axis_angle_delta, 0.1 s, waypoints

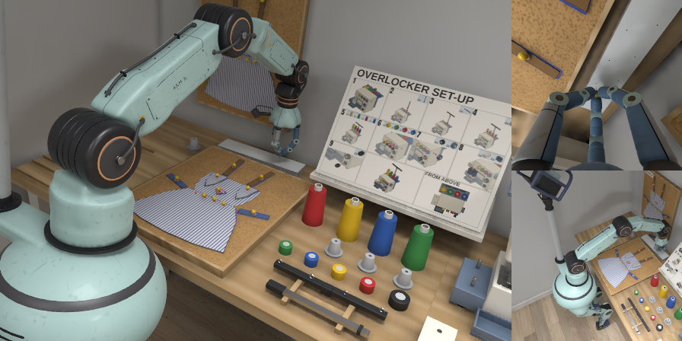R 621 -66 44, 0 0 -100, 100 -3 0, 5, tips 0 -11 146, 9 5 146, -9 4 146. Base. Camera -525 -574 668, 78 40 -49, 50 -86 9

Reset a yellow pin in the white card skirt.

position: 0.0 0.0 0.3; rotation: 0.22 0.39 0.89 0.8; gripper: 0.0; thumb: 0.0 0.6 -0.3; index: -0.8 -0.4 -0.5; middle: 0.9 -0.4 -0.5
base: 0.0 0.0 0.0
